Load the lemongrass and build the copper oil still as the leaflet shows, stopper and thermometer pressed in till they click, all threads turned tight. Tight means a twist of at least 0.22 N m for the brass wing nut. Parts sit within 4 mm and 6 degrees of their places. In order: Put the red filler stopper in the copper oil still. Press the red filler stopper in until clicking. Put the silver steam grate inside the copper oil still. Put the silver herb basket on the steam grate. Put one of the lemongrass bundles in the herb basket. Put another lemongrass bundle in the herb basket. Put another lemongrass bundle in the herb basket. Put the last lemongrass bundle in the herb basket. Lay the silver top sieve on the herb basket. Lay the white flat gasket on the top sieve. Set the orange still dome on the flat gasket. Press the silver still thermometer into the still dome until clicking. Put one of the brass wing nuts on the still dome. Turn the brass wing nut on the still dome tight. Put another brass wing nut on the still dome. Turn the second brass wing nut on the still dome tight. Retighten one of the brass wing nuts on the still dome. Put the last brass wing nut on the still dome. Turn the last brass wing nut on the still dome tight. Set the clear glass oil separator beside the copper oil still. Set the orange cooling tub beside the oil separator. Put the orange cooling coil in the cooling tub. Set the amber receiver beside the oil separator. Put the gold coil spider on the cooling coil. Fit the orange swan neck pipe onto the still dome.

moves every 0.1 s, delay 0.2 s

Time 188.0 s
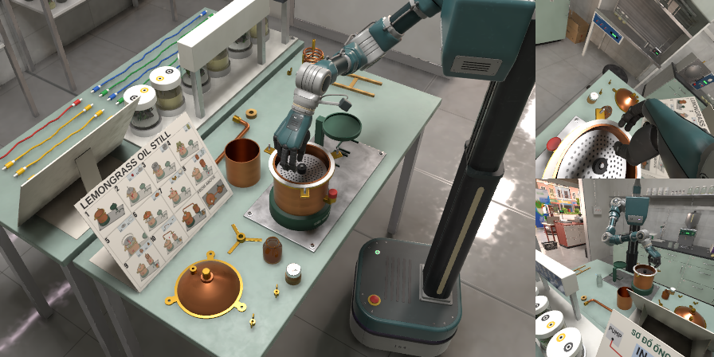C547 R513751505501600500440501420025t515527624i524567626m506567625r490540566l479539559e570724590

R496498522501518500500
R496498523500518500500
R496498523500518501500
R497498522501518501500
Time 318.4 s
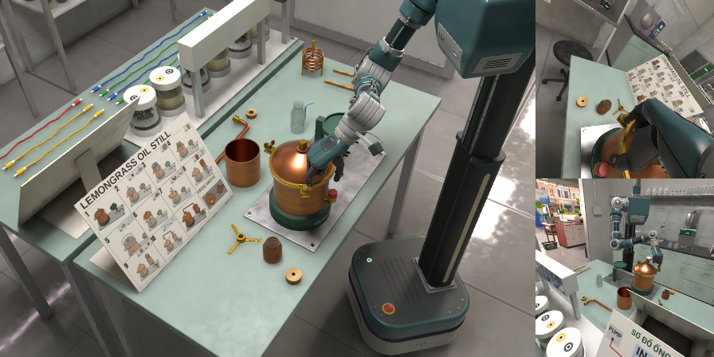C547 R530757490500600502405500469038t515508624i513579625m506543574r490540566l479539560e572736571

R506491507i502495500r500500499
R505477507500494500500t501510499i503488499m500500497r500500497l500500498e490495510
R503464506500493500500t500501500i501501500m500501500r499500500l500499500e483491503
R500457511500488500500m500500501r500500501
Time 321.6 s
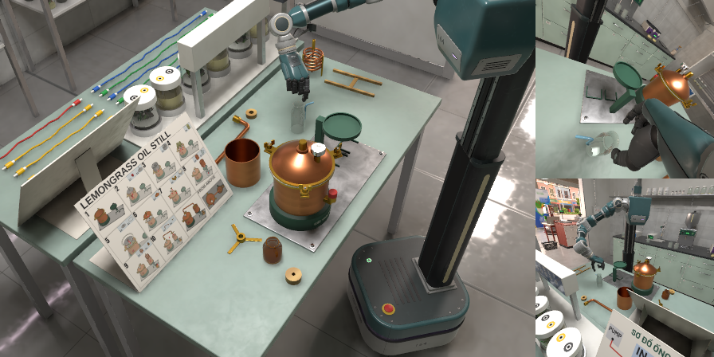C547 R521774603501600500543500409031t515515624i515579625m506543575r490540566l479539560e582701643

hold
R501500499
hold
hold
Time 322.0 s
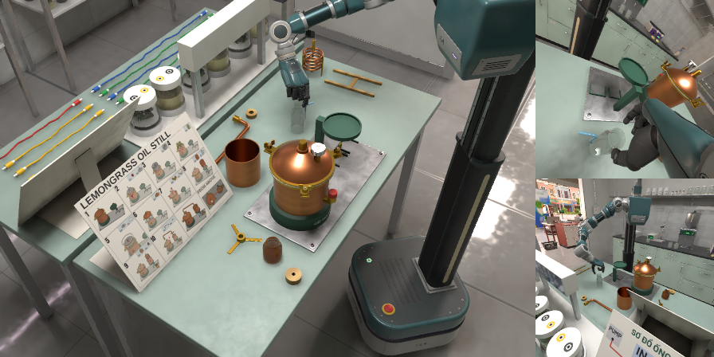C547 R521778603501600500544500410031t515515624i515579625m506543575r490540566l479539560e581704641

hold
R501508499501501501500
R500516499
R501516499
R501511500500500501500
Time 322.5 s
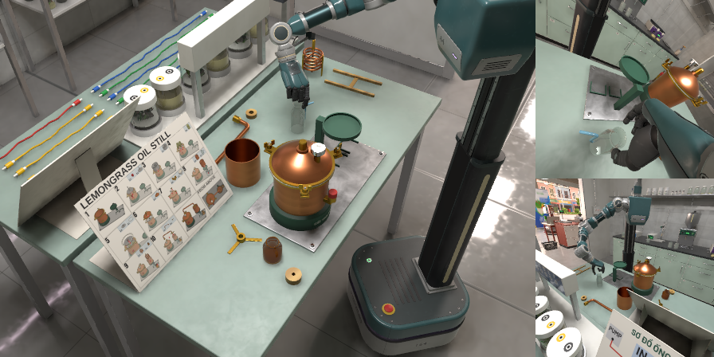C547 R521782603500600501543501410031t515515624i515579625m506543575r490540566l479539560e581706640

R501505499
R501501499
hold
hold
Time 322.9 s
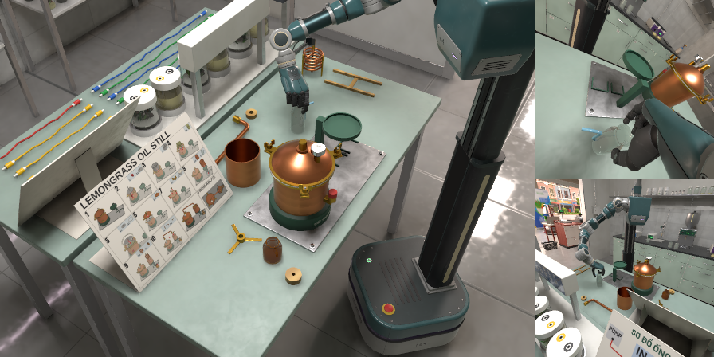C547 R521785603500600501543501410031t515515624i515579625m506543575r490540566l479539560e581707638

Rt500505500i500495500
hold
Rt500505500i500495500
Rt500504500i500496500
Rt500503500i500496500
Rt500504500i500496500
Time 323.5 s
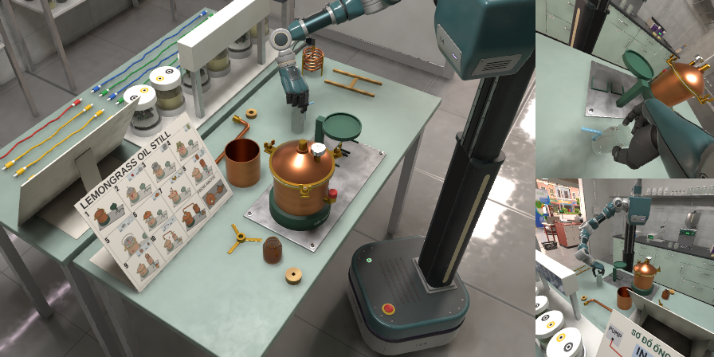C547 R521785603500600501543501410023t515520624i515574625m506543575r490540566l479539560e581707638

Rt500504500i500496500
Rt500499500i500499500
Rt500503499i500497499m500500499r500500499
Rt500508498i500493498m500500497r500500497l500500498
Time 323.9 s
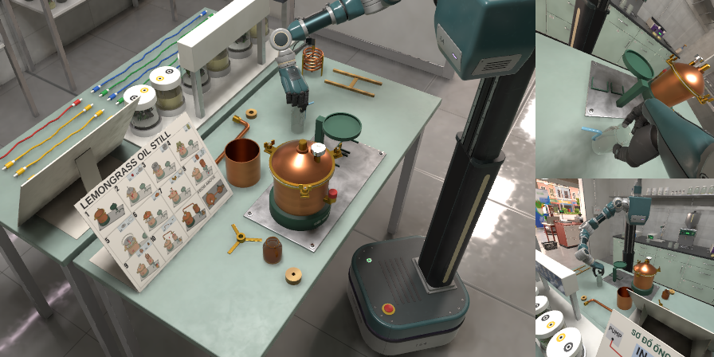C547 R521785603500600501543501410019t515522625i515570625m506543575r490540566l479539560e581707638

Rt501512498i501490498l501500497
Rm500500497r500500497
Ri501490498m500500497r500500497l501501497
Rt500510498i501489498m500500497r500500497
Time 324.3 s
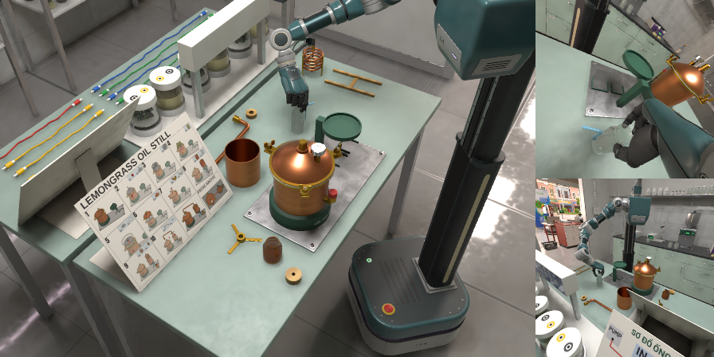C547 R521785603500600501543501410017t515524624i515569625m506543571r490540563l479539557e581707638

Rm500500497r500500497l500500498
Rm500500497r500500497l500500498
hold
R501494500m500500497r500501498l500501498
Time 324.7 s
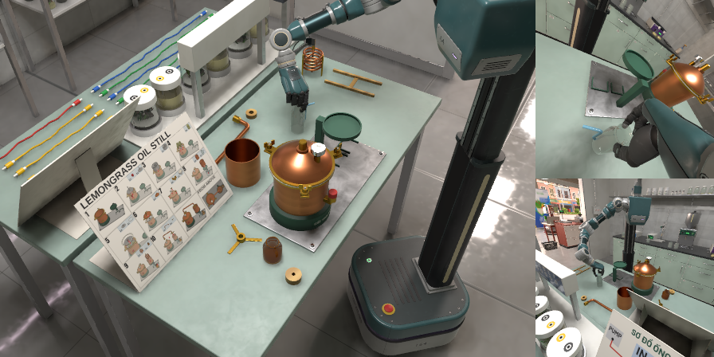C547 R521785603500600501543501410017t515524624i515569625m507543568r490540560l479540554e581707638

R502483499
R511478500
R527481501500498500500m500501498r499501499l500501499
R543487500500496500500
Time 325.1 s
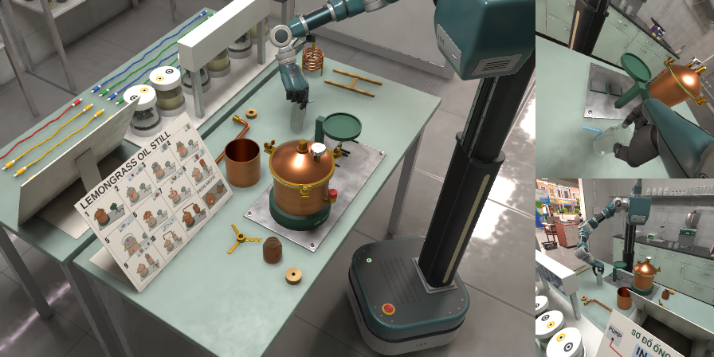C547 R522780603500600501543501410017t515524624i515569625m507543565r490541558l479541552e582704641

R553493497500495500500
R556497491500494500500m500501499r500501499l500500499
R555498484500494500500e516470517
R552498478500495499500e510473513
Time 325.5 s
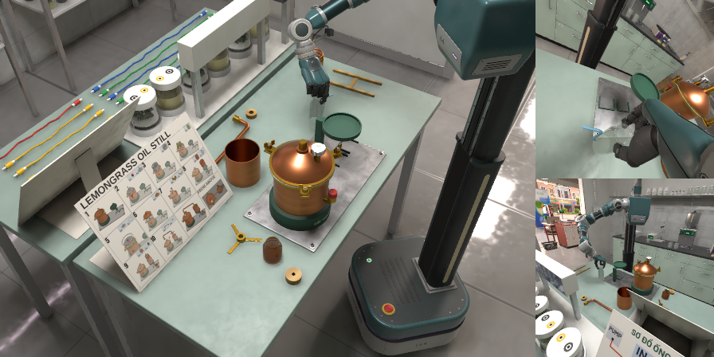C547 R542776602499600502550502413018t515524624i515569625m507545563r490542557l478542551e593693651

R550498473500495499500
R548498468500494499500
R545498464499494500500
R539498459499495500500
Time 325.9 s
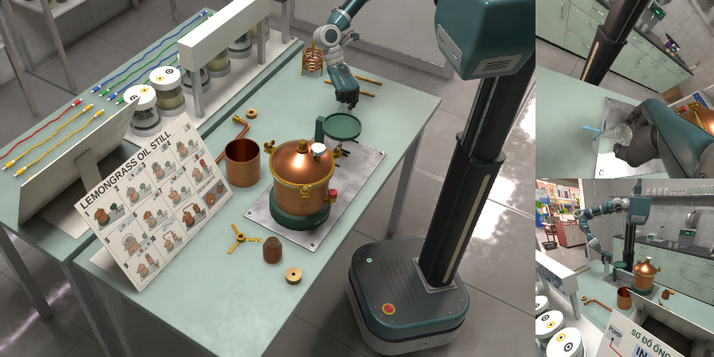C547 R561776593499600502556502417018t515524624i515569625m507545562r490542556l478542551e596685654

R531498453500495500500
R523499452500495500500
R517502456500496500500
R511507468500497500500
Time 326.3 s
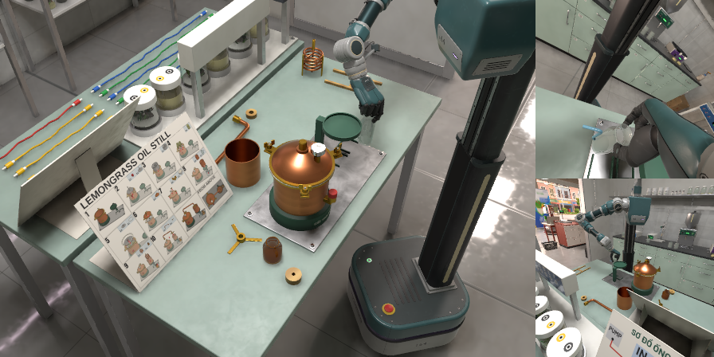C547 R577776572499600502563502422018t515524624i515569625m507545562r490542556l478542551e600697650

R506512483
R503512494
hold
hold
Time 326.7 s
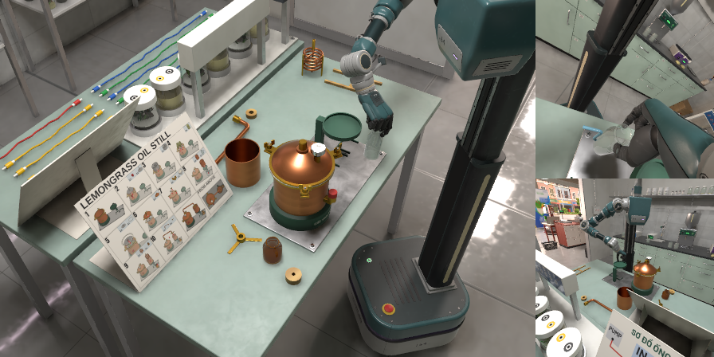C547 R580780563499600502565502424018t515524624i515569625m507545562r490542556l478542551e601707644

hold
hold
hold
R499503499500495498500
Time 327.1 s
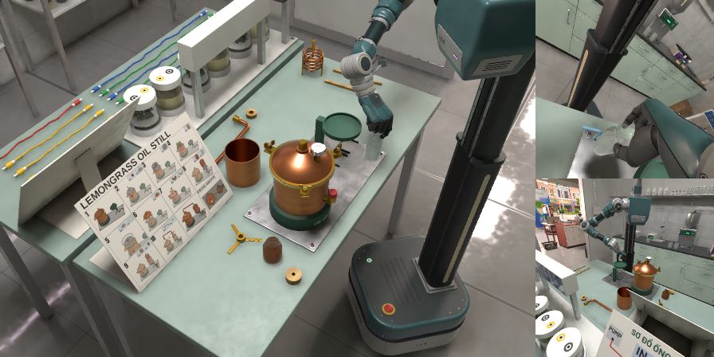C547 R580780563499600502565502424018t515524624i515569625m507545562r490542556l478542551e601707644

R498506498500492497500
R498507498
R500507499500498499500
hold
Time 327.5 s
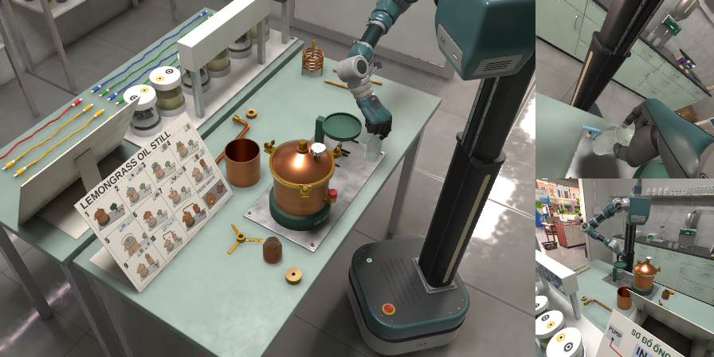C547 R579782563502600502570500429018t515524624i515569625m507545562r490542556l478542551e599710642

R501501499
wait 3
Rt500505499i501495499
Rt499500500i500499500
Rt500499500i500501500
Rt500499500i500502500
Rt500498500i500502500
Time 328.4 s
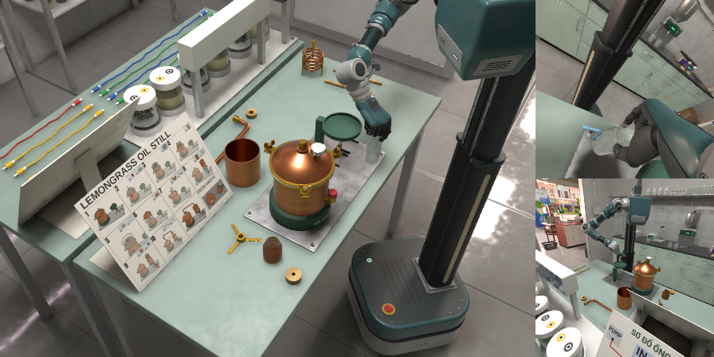C547 R579783563502600501571500429021t515522624i515571625m507545562r490542556l478542551e599710641

Rt500497500i500503500
Rt500494500i500506500m500499504r500500503l500499503
Rm500498507r500499504
R501500499m500499508r500497504l501498506
Rm500500506r500499505
Rm500500505r500500504l500500503
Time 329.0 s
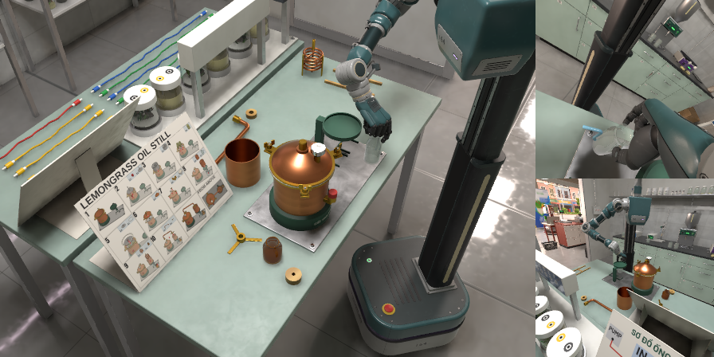C547 R579783563502600501571500429028t515517624i515577625m507543568r490541559l478540554e599710641

Rr500501503l500500502
Rr500500502
Rr500500502l501500501
Rl501500501
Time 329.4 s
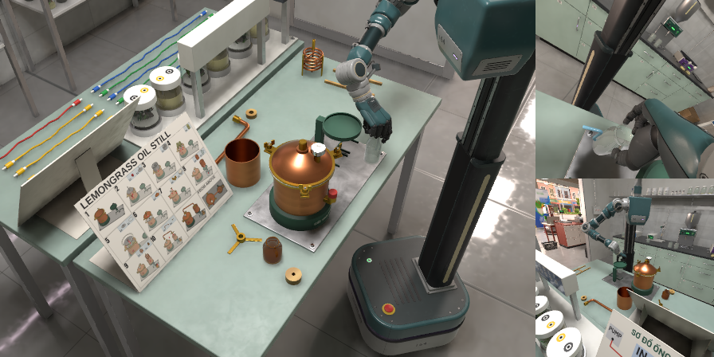C547 R579783563502600501571500429029t515516624i515577625m507543574r490541564l478539558e599710641

R501494499r500500501
R501484499
R500474500
R500468500
R501468499e497487508
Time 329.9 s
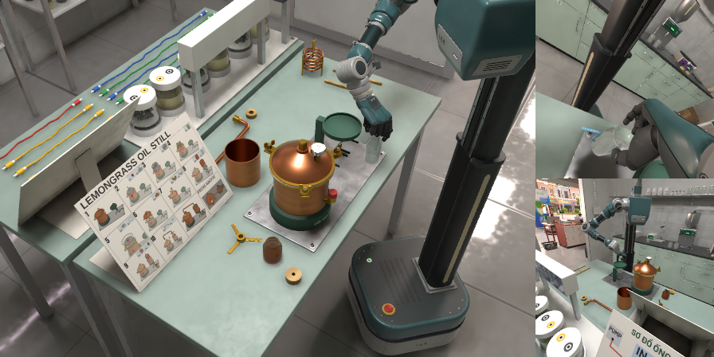C547 R579780563502600501571500429029t515516624i515577625m507543574r490541566l479539559e598709642

R501472498
R501479499
R501486499
R501492499
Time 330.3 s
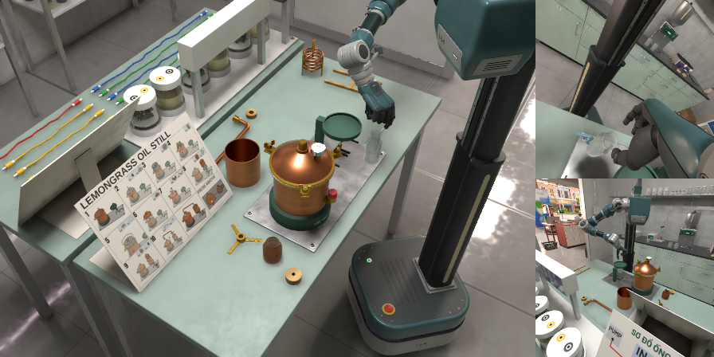C547 R579768563502600501571500429029t515516624i515577625m507543574r490541566l479539559e597704646

hold
hold
hold
hold
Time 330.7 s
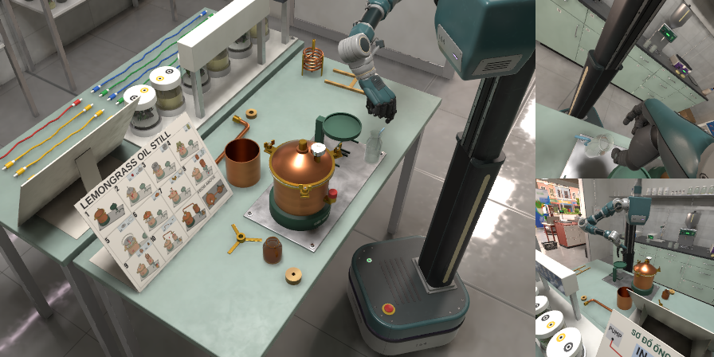C547 R579764563502600501571500429029t515516624i515577625m507543574r490541566l479539559e596702647

hold
B501504498
B502509495
B503517492
B503524489
R500500497501500500500 B505530485
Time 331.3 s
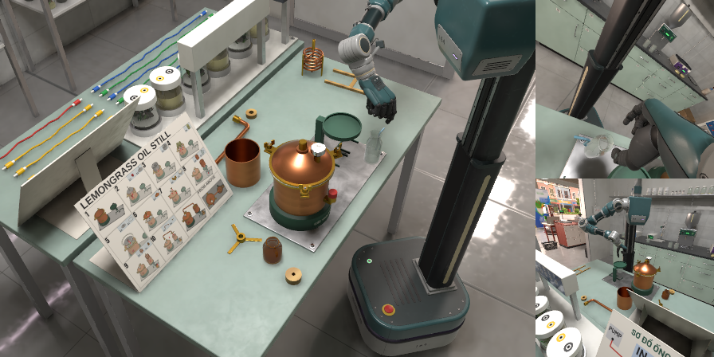C547 R579764561502600501570499429029t515516624i515577625m507543574r490541566l479539559e597702643

R501500498 B506536481
B508542478
B508548476
B510552474
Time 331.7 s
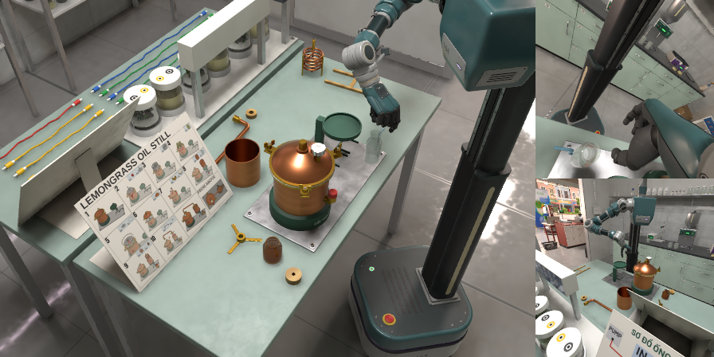C547 R581764552502600502567500426029t515516624i515577625m507543574r490541566l479539559e601703634

B511557471
B512561469
B512565467
B512567466
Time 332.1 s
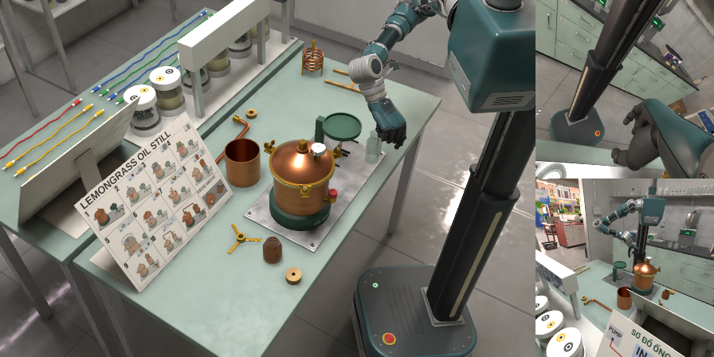C547 R582764531502600502560500420029t515516624i515577625m507543574r490541566l479539559e611703607

B513570464
B514572463
B514573463
B514573463
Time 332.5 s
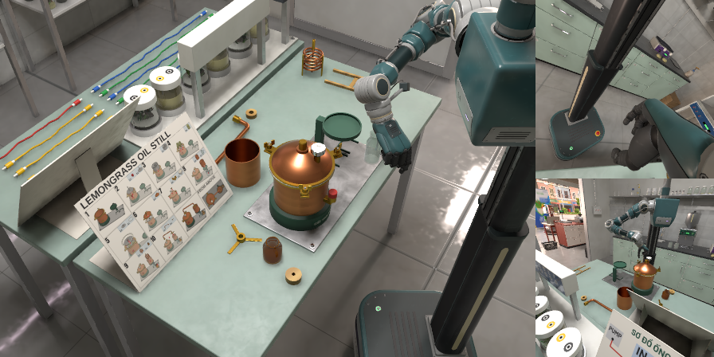C547 R582764509502600501553500415029t515516624i515577625m507543574r490541566l479539559e616703587

B514573463
B514572463
B514571464
B513569465
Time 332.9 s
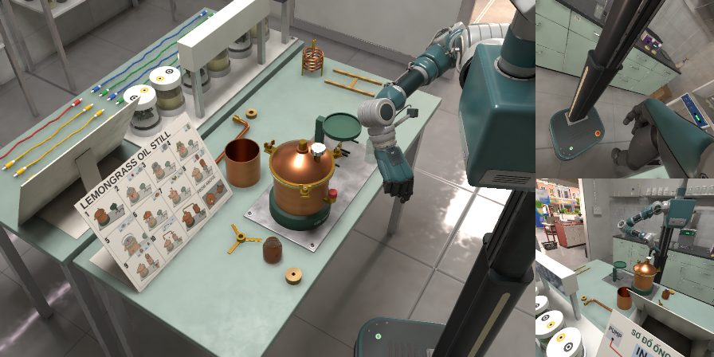C547 R578764483502600501543500410029t515516624i515577625m507543574r490541566l479539559e621702556

B513566466
B512562468
B511558470
B510554472
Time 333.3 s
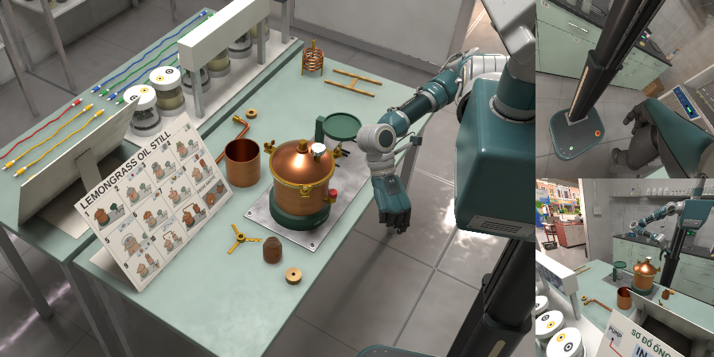C547 R572764459503600501533500406029t515516624i515577625m507543574r490541566l479539559e623702527

B509550475
B508545478
B507538481
B506532483
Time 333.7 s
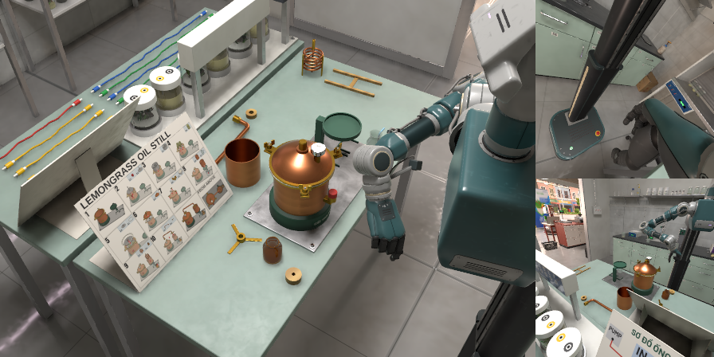C547 R566764440503600501525500403029t515516624i515577625m507543574r490541566l479539559e622702504

B504526486
B503519490
B502512494
B501506497
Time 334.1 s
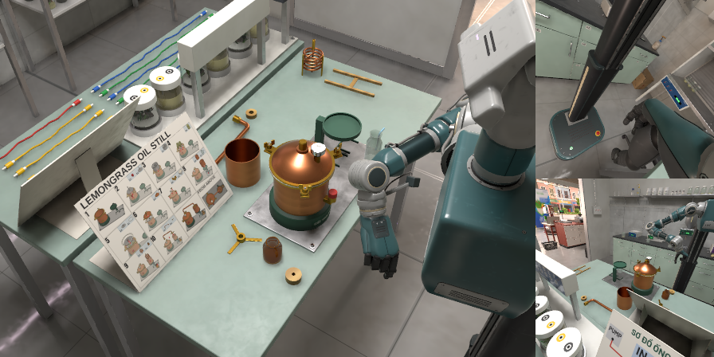C547 R561764429503600501520500402029t515516624i515577625m507543574r490541566l479539559e621702490

hold
hold
hold
hold
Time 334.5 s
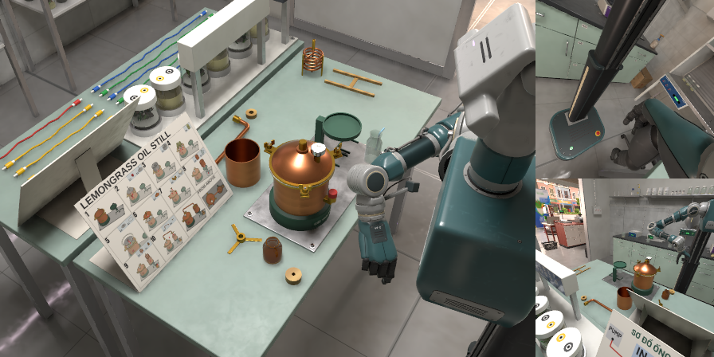C547 R560764427503600500519500402029t515516624i515577625m507543574r490541566l479539559e620702487

R503502509505495499500
R507504521510490497500
R508505528513488497500
R509505530514487497500
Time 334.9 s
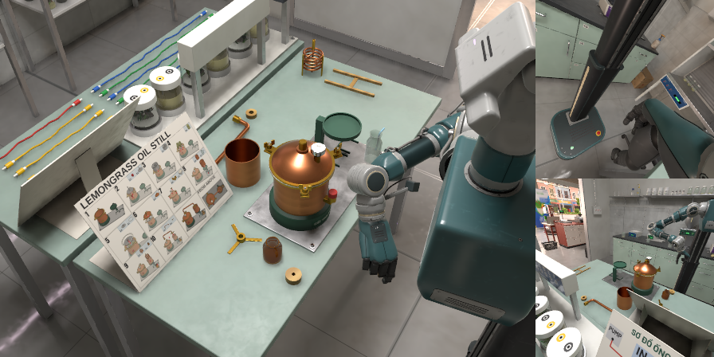C547 R561764428503600503522502402029t515516624i515577625m507543574r490541566l479539559e620702487

R510505530514486496500
R510505529514486496500
R509505529515487496500
R510505529515487497500
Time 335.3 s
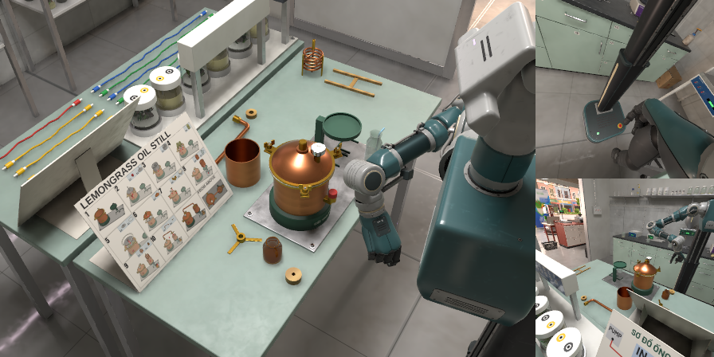C547 R565766442506597523540519410029t515516624i515577625m507543574r490541566l479539559e617700489

R510505530514487497500
R510506530514486496500
R510506530514486496500
R510506529514487496500
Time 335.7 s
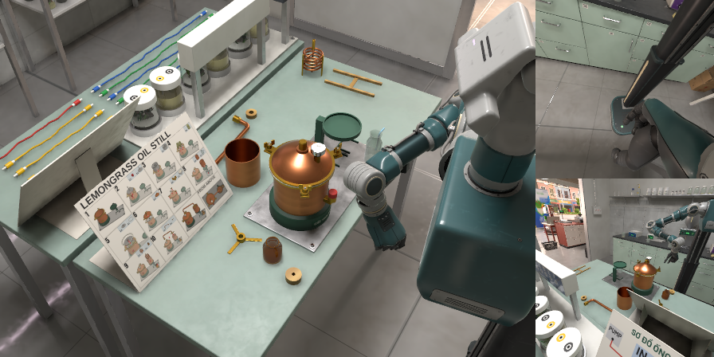C547 R569768457504589546560535428029t515516624i515577625m507543574r490541566l479539559e615698491

R511506529514487497500
R511506530514486497500
R511506530514486496500
R511506530514487496500
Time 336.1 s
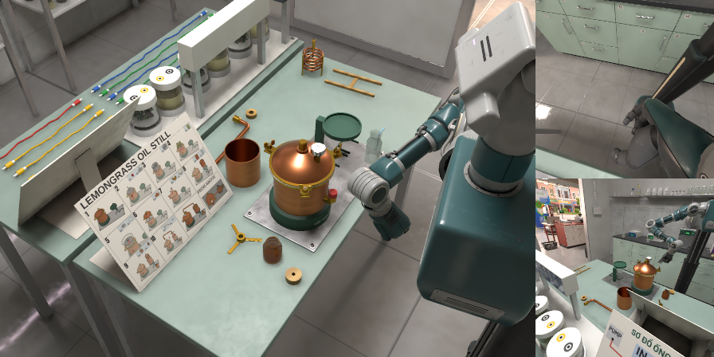C547 R573770470499579561573542446029t515516624i515577625m507543574r490541566l479539559e615696492

R511506530514487497500
R511506530514487497500
R511506530514487497500
R511506530514486497500
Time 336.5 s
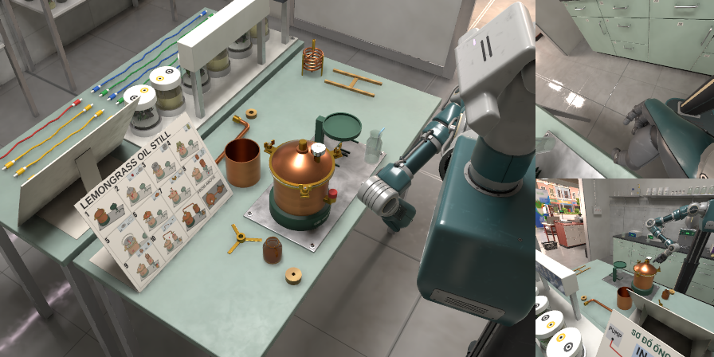C547 R577773484489566575584546471029t515516624i515577625m507543574r490541566l479539559e617694493

R511506531514486497500
R511506531514487496500
R511506531514487496500
R511506531514486497500
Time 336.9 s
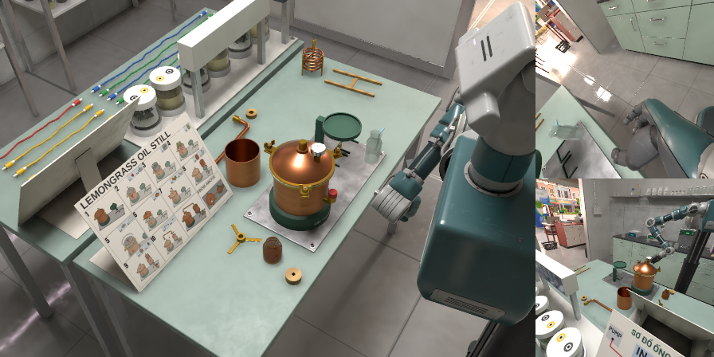C547 R582775498476550583589545498029t515516624i515577625m507543574r490541566l479539559e618692493

R511506531514486497500
R512506531514487497500
R511507531514487497500
R511507532513487496500
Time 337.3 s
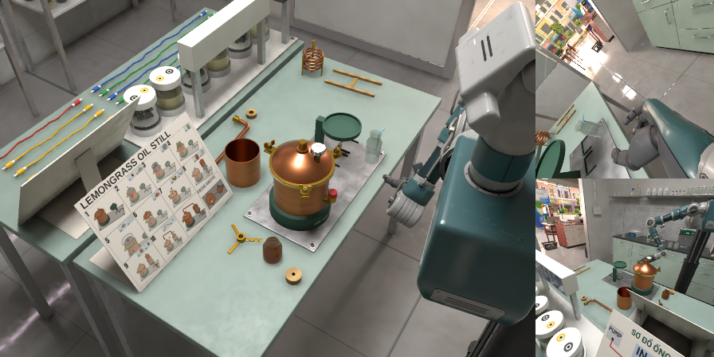C547 R586777514460532586589536528029t515516624i515577625m507543574r490541566l479539559e620692492

R512506532513487496500
R512506532514487497500
R511506532514487497500
R511506532513487496500
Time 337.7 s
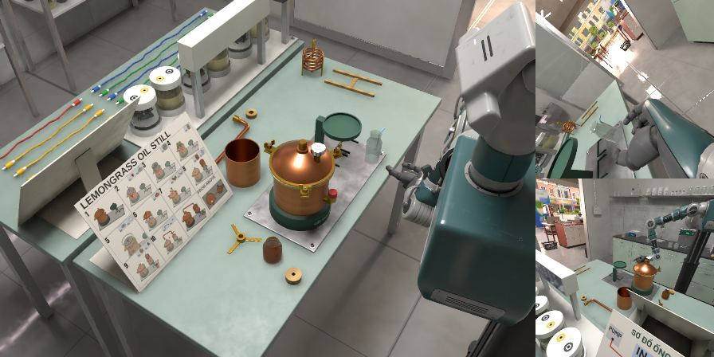C547 R591779528445518581583523551029t515516624i515577625m507543574r490541566l479539559e621695490

R511506533513487496500
R508506534513487497500
R498504531510491498500
R489502527506495498500
